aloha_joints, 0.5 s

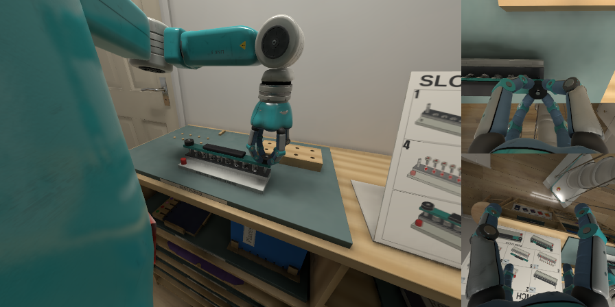R joints 128 61 -104 112 -54 76 155, 383 -168 317, 0 0 -100, 0 100 0, 126, tips 0 -73 123, 72 0 123, 0 72 123, -72 0 123. L joints 52 67 -56 123 -102 89 49, 376 281 90, 1 1 -100, 97 -26 1, 20, tips 0 17 121, 17 0 122, 0 -17 122, -16 0 122. Torso joints 483. Base. Head 55 28. Camera 129 75 265, 51 72 -47, 82 -57 0
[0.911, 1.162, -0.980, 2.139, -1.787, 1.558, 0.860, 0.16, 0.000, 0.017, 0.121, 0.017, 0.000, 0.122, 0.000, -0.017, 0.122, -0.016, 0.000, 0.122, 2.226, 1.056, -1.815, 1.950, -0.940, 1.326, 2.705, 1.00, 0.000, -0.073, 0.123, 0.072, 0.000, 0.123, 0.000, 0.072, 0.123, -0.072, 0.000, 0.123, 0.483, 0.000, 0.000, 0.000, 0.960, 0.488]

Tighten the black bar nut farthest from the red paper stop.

[0.955, 1.186, -1.038, 2.143, -1.772, 1.512, -0.209, 0.04, 0.000, 0.002, 0.113, -0.009, 0.000, 0.105, 0.000, 0.008, 0.106, 0.010, 0.000, 0.105, 2.225, 1.056, -1.815, 1.949, -0.940, 1.326, 2.704, 1.00, 0.000, -0.073, 0.123, 0.072, 0.000, 0.123, 0.000, 0.072, 0.123, -0.072, 0.000, 0.123, 0.483, 0.000, 0.000, 0.000, 0.958, 0.488]
